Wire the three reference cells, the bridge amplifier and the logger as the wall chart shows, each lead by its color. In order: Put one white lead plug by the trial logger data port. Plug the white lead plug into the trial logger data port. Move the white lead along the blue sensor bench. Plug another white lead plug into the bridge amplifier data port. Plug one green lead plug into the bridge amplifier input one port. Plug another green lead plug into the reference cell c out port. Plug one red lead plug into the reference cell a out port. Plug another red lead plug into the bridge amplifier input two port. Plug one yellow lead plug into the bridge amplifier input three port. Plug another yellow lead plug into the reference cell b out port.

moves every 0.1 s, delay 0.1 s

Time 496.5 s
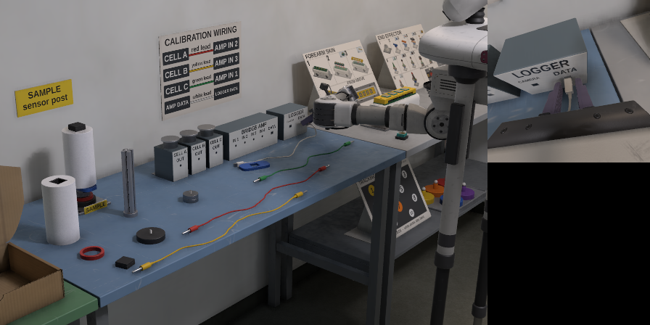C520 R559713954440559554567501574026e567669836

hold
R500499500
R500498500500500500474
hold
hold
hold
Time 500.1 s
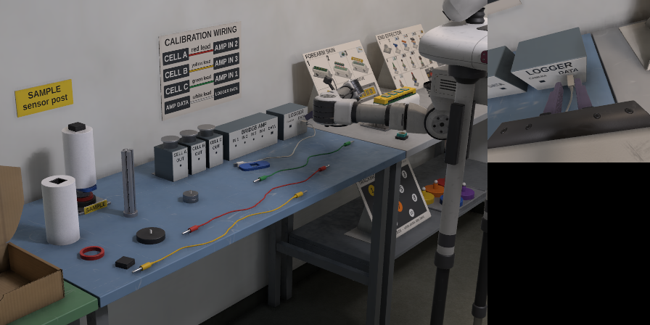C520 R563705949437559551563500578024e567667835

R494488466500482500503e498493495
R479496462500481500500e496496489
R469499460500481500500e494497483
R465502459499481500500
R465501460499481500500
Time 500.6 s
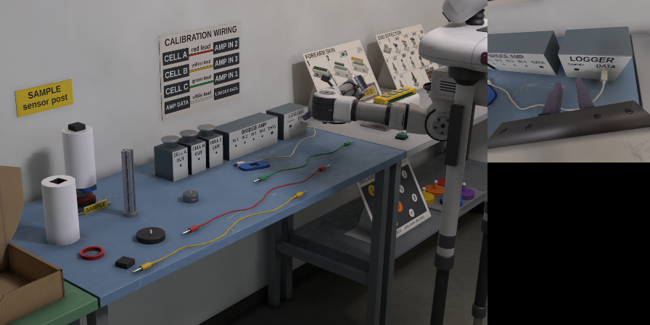C520 R555701930424559528535500594027e565663831

R466502460500482500500
R466502459500482500500
R467503459500481500500
R468504461499481500503
R469508462499482500500e497501487
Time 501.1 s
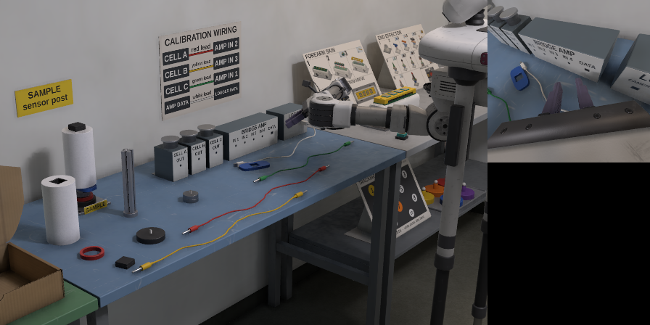C520 R537702908419559501501499600027e562664821

R470511463500482500500
R472516464500482501500
R474520466500482501500
R477520471500484500500
R482518476499487500500
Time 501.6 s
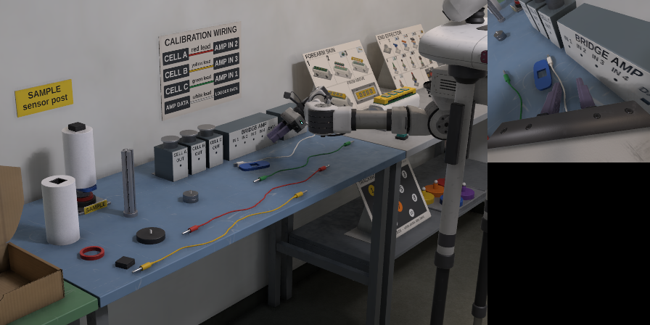C520 R521710889423559474468500595030e561668814

R487514483499491500500
R492510489500494500500
R496505494
R498502498500499500500
R500500500
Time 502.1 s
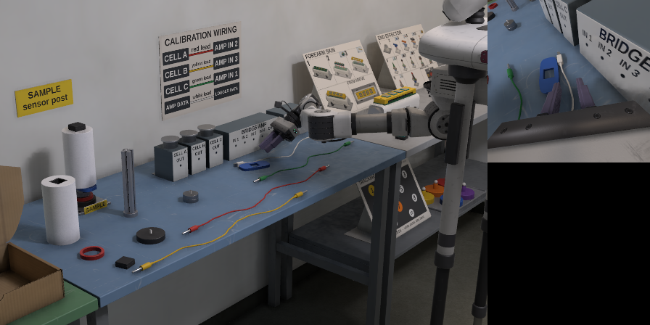C520 R516716882427559465457500590030e561673813

hold
R500501500500500500493
R497509497e500498499
R494517495500500500490e499495498
R494519496e500499499
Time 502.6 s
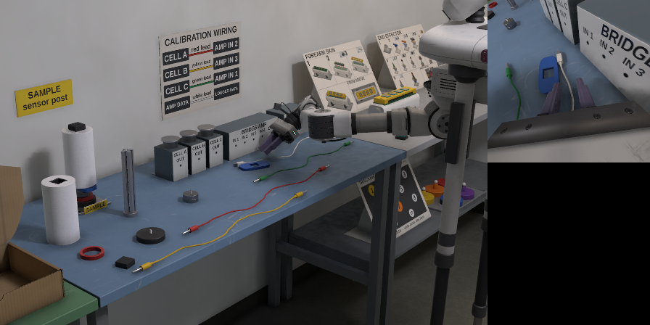C520 R515718881427559464456500590028e561672813

R496517498e500503500
R498509499e500502501
hold
R500501500
R500501500500500500480
hold
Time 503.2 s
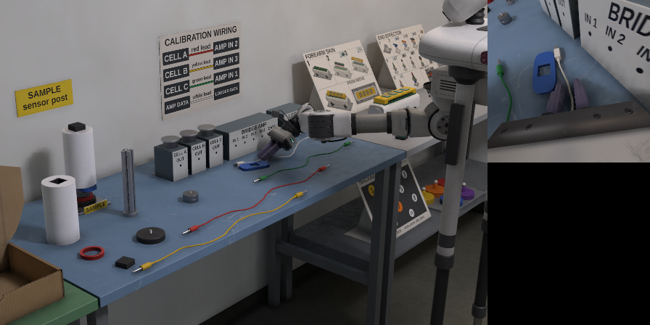C520 R514724880427559465456500590020e561673812

hold
hold
hold
hold
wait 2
R502498502504499499500
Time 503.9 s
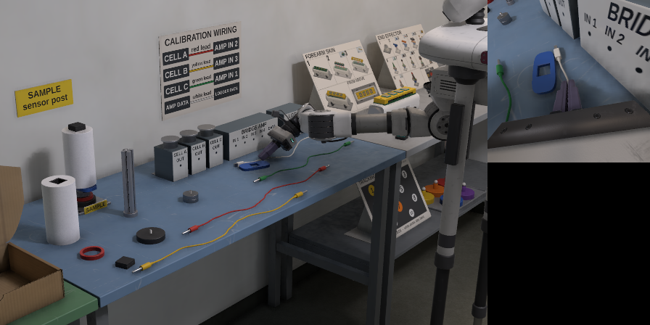C520 R514724881427559465456500590002e561673813

R504495506508498498500
R506491510512496498500
R508491512514495500500
R508493511515495504500
R507495510516494507500
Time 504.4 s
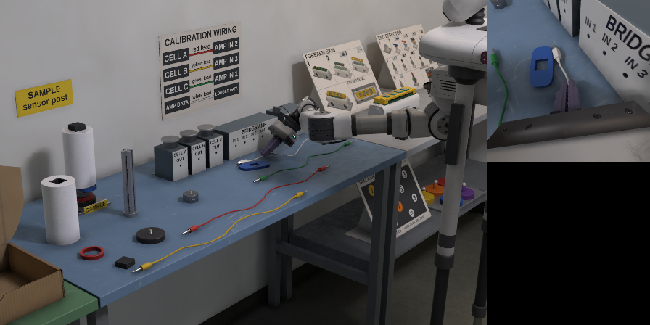C520 R516721884430565471451487586002e561674811

R506497509516494508500
R505499508515494509500
R505500507515494509500
R504499507516495509500
R505499507517495509500
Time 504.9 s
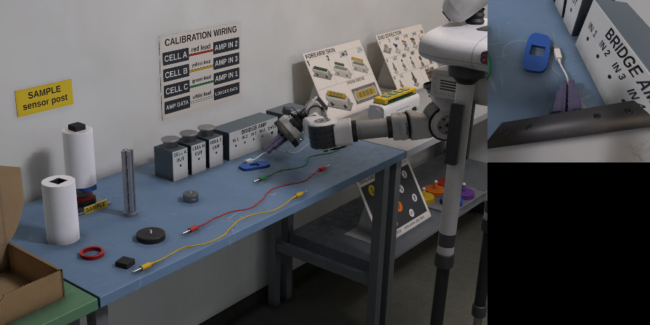C520 R520720889423561481447456572002e562679809

R505500507517495508500
R505500508517496507500
R505499508517497507500
R505499507517497506500e503511495
R505500506516497505500e503510495
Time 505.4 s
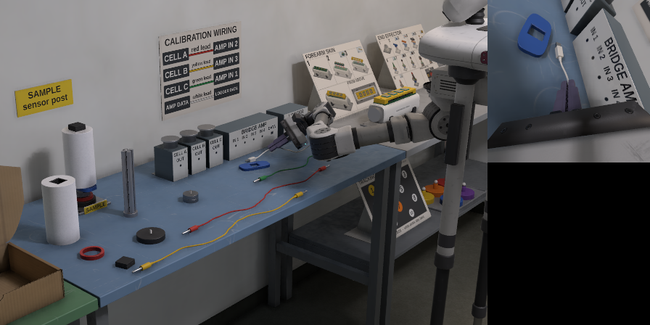C520 R522719893416554494450428549002e563687807

R504500506514498504500e503510496
R503500505512498504500e502509496
R502500503509499503500
R502500502505500501500
R501499501502500500500
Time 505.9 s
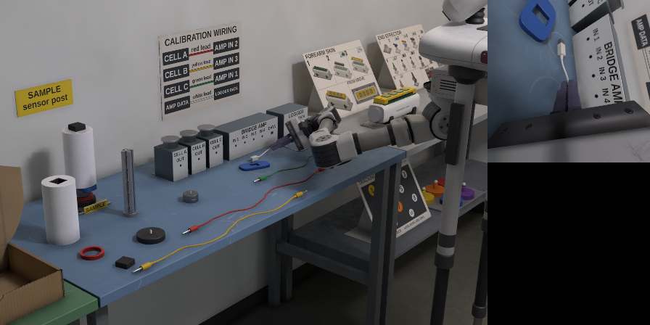C520 R524719896412548503455415528002e564692804

hold
hold
hold
R500500500500500500521
hold
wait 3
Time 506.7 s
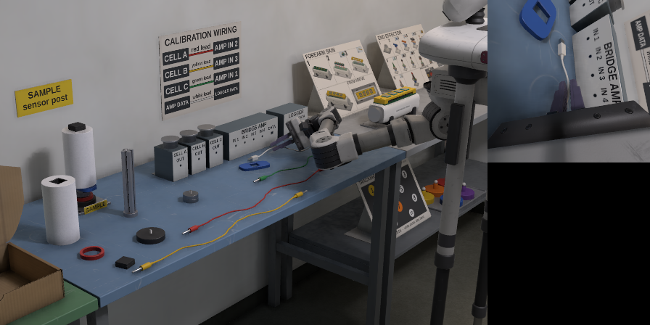C520 R525719896412548503455415526016e565692804

hold
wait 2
R499499498496501500500
R499498496492502500503
R498496493488503499500
R498495492485504498505
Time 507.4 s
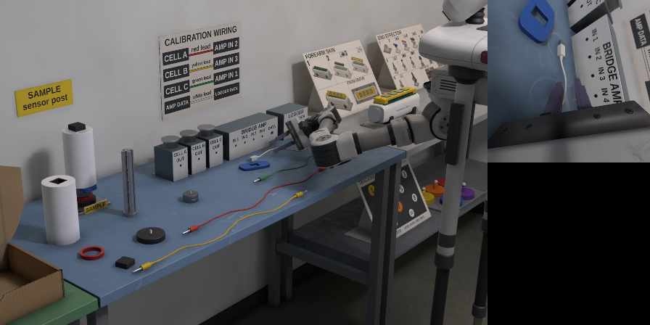C520 R524718895412548502455416532023e564690804

R496495491483504498500
R495496491482505498503
R494497492482506497500
R493498492482505496500
R492499493482505496500
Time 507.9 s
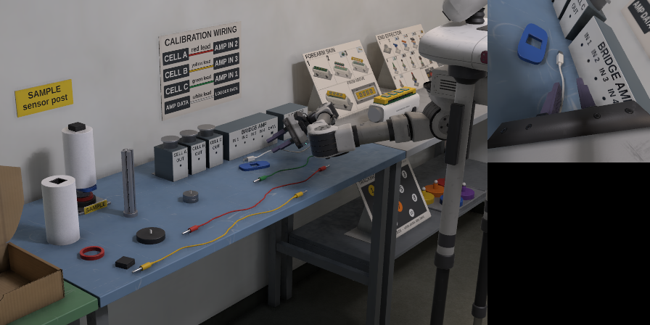C520 R522716891414551494457433560031e562682804

R491499494482506496504
R490499494482506496500
R489499494483506496503
R490500495483506495500e499484505
R490500495483506494500e499484505
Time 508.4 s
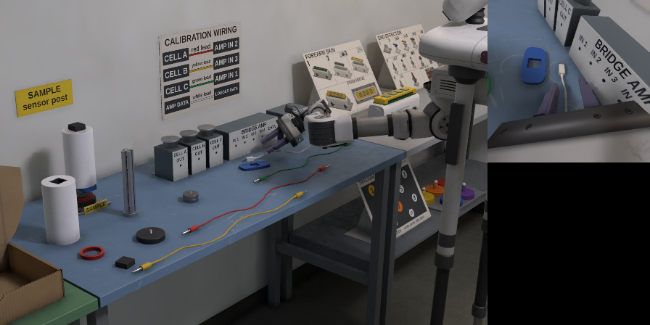C520 R517716887417553486460460582038e561674806

R490500495483507494500e499484504
R491501494484507494504
R491499495486505495500
R493500496489504496500
R495500497492503497500
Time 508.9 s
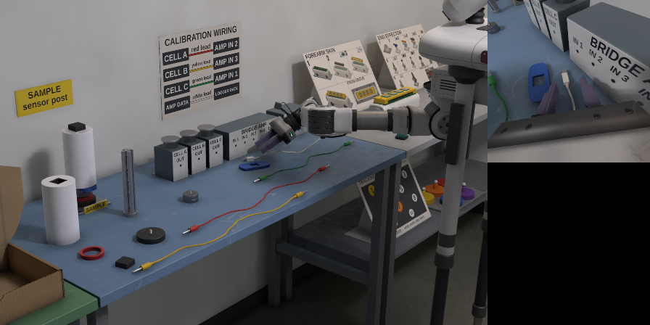C520 R512716884420556478468491594042e560667808

R497500498495502498500
R499499499498501499500
R500500500
hold
hold
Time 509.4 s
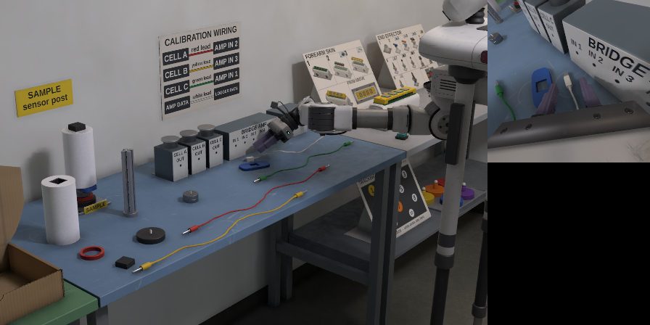C520 R510716883421557476471500596042e561665808

R497501499500504500500
R494503497500508500497
R491504495500513500500
R490505495500516500500
R490507495500515500500
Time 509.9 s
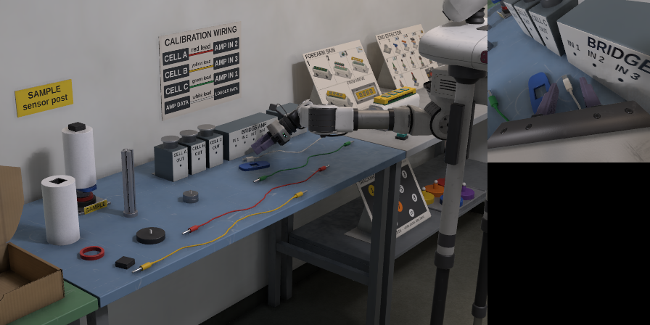C520 R508717882419557487485500599039e560665803

R491510496500513500496
R492513497500509500500
R494514498500505500500
R497509500
R499504500
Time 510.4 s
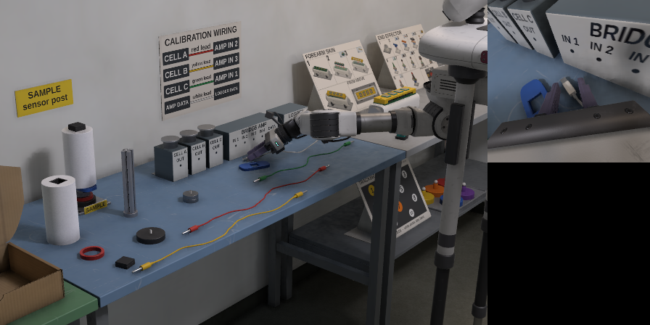C520 R504723880418557501502500600035e561666793

hold
R500500500500500499466
hold
R500500500500500500500
hold
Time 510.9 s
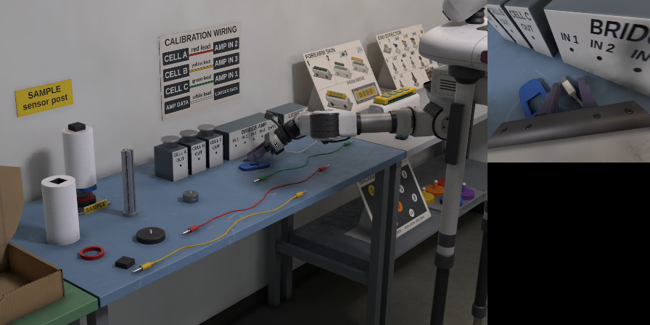C520 R503723880418557502502500600033e561666793

hold
hold
hold
hold
R504490499500504500500
R510480499500508500500
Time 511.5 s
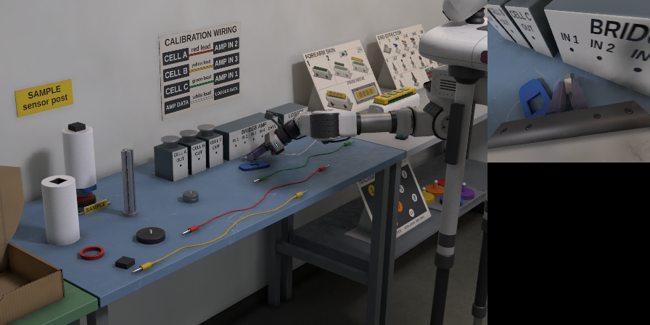C520 R504723881418557502503500600013e561666793

R518472501500511500500e503479481
R526471504500514500500e505476477
R536477509500517500500
R545487514500518500500
R549491519500518500500
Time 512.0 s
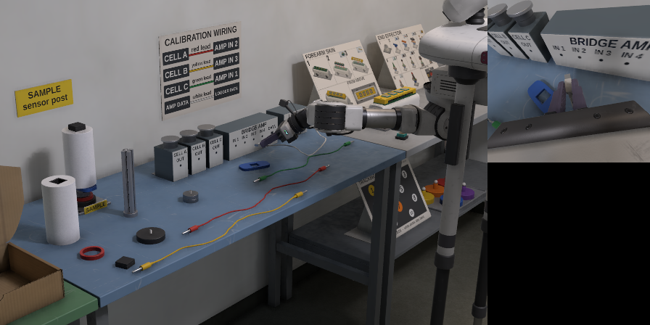C520 R518710883421557523528500596013e563657782

R548495522500518500500
R540498531500518499500
R529501539500518499500
R515504545500516500500
R503505544500513500500
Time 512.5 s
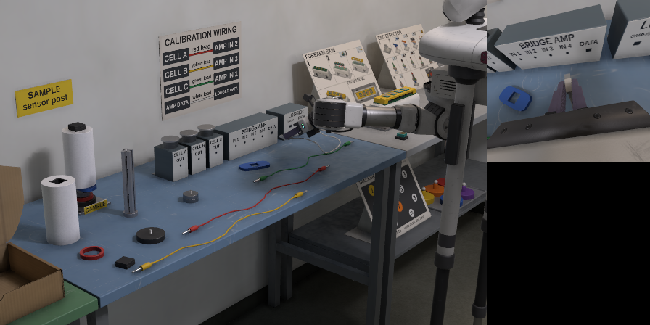C520 R539709899433557547557501582013e563655783

R493507538500509500500
R487508529501506500500
R486508520
R488506512
R493503506
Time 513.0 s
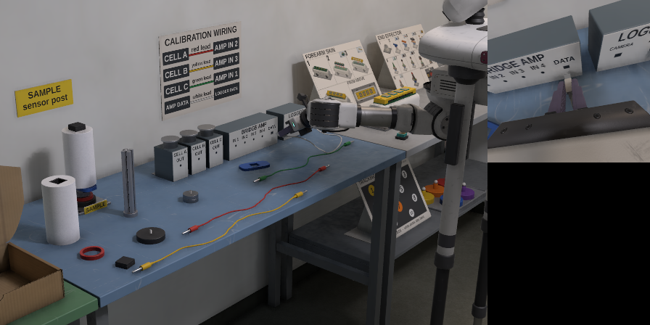C520 R534712916439557555567500574013e561658795

hold
R499500500
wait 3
R497499502e500496502
R495499504
R496499504
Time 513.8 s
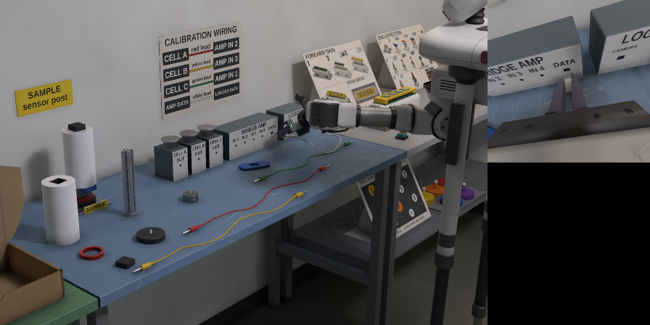C520 R532713917439557555567500574013e561659797

R497500504
R496500503
R496500503
R497500503
R497500503
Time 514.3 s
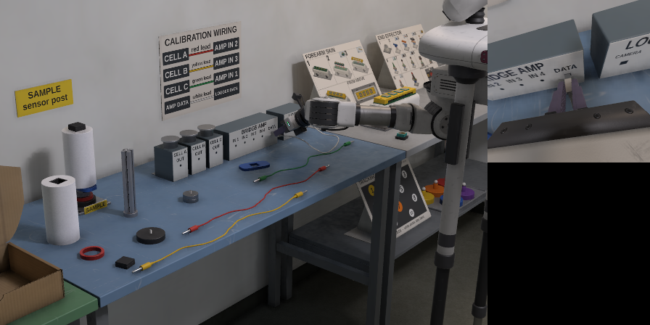C520 R530712919439557555567500574013e561658798

hold
hold
hold
R493500506
R488500510
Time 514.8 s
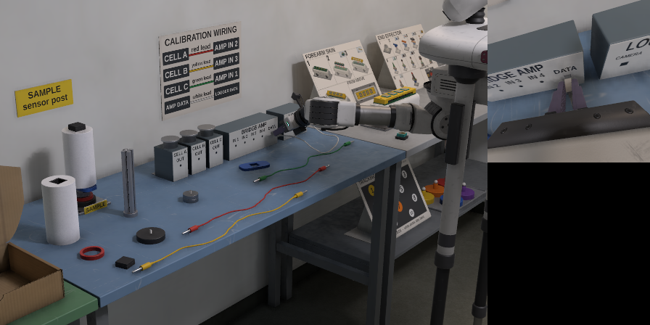C520 R530712919439557555567500574013e561658799

R490500508
R494500505
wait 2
R497500502
R500500500
hold
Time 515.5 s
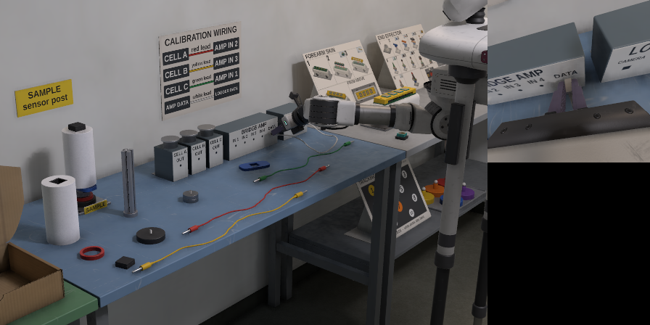C520 R528712921439557555567500574013e561658801

R500500500
hold
hold
R500499500500500500511
hold
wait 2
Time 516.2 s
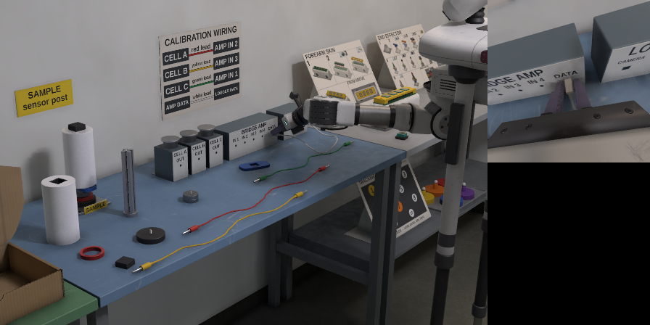C520 R528712921439557555567500574024e561658800

hold
hold
R505492495500501500500
R511483491500502500500
R517477486500507500503
R522478485500512500505
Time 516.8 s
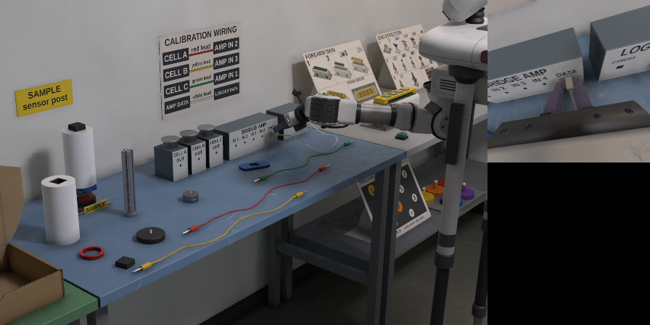C520 R532707918440557557569500572024e561656798

R528483487500516500500
R534488493499518499507
R539495499499519499500
R542500504500519499500
R543503506500519500500
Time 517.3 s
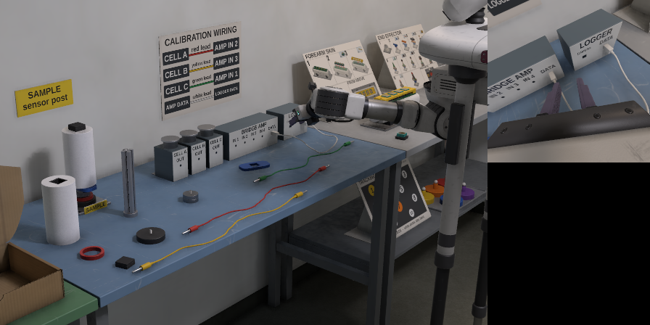C520 R549701914460557572588501548031e564647785

R544503507500519500504
R543505506500519500500
R542508506500519499503
R541510506499519499500
R540513505499519500500
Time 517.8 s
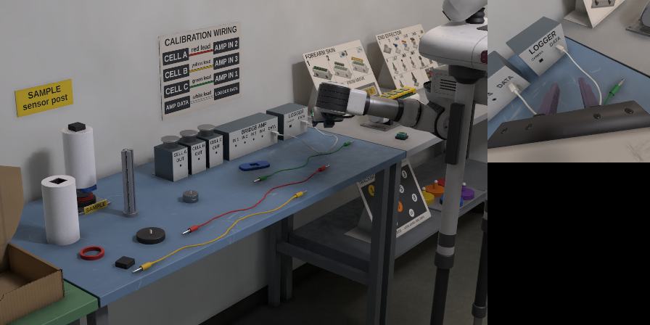C520 R572704917488557581599500515038e565643784

R538516504500519500500
R536518504500519499504
R532517503500517499500
R527516502500514500500
R519513501499510500500
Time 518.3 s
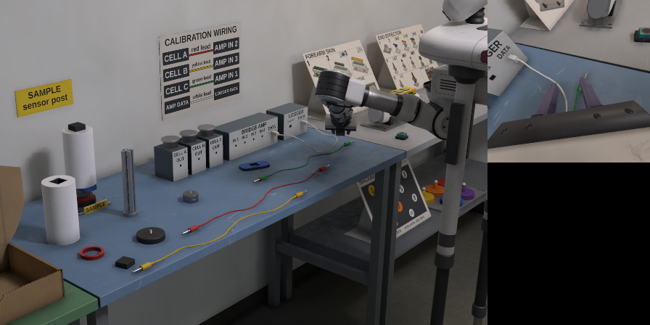C520 R591712919515558580598500482042e565637793

R512509501499506500500
R506504501500503500500
hold
hold
hold
R502509503500500500496
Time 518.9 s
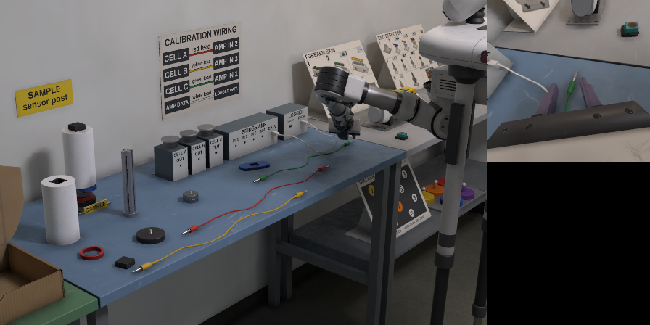C520 R596716920521558579597500474042e565635798

R503518507500500500493
R502520507
R501516505
R501509502
R500503501
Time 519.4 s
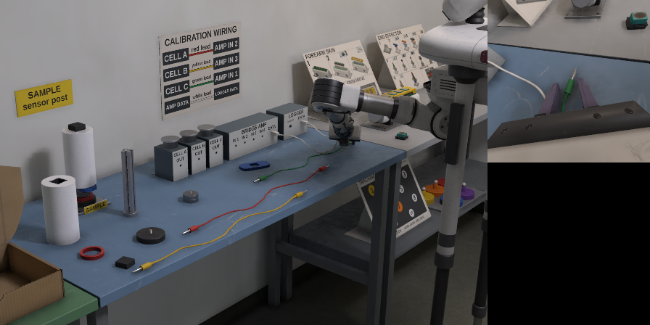C520 R597722922521558579597500474035e562645800

hold
R500500500500500500465
hold
hold
hold
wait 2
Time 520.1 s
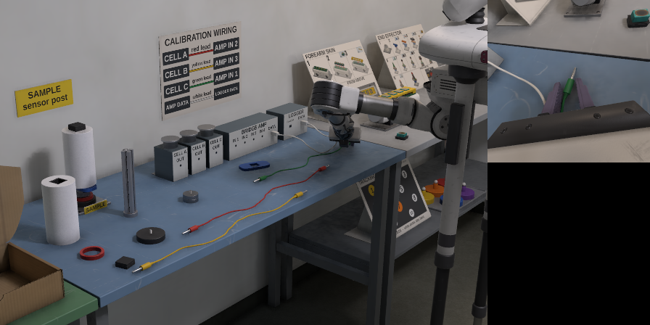C520 R597724922521558579597500474021e562646800

hold
hold
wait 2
R496491498500497500500
R492480496500493500500
R486469493500490500500
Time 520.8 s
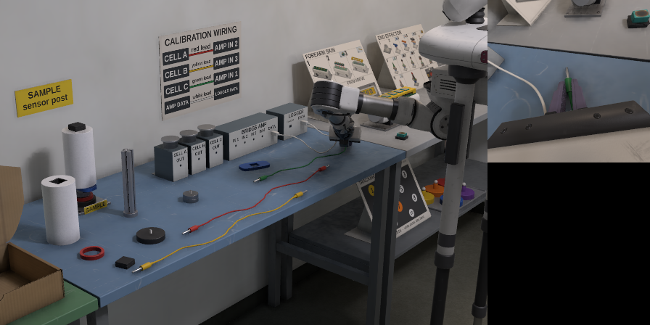C520 R596722922520558579597500476012e562646799

R479465489500487500500e505489473
R469471481500484500500
R461481474500483500500
R457490470500484500500
R456495469500484500500
